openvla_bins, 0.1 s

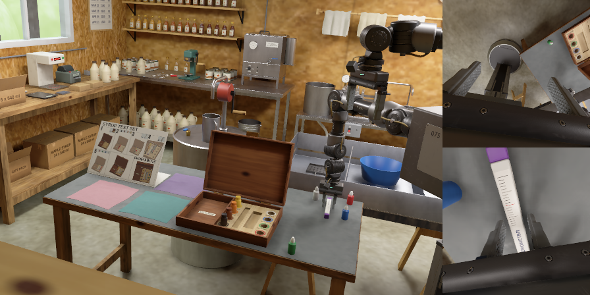R 527 284 2047, -6 94 32, -95 -15 27, 36. L 418 -109 1231, -6 95 32, -38 -32 87, 110. Base. Camera 924, 6 -94 -32

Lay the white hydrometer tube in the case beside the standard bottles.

128 128 128 128 128 128 84 128 128 128 128 128 128 255 128 128 128
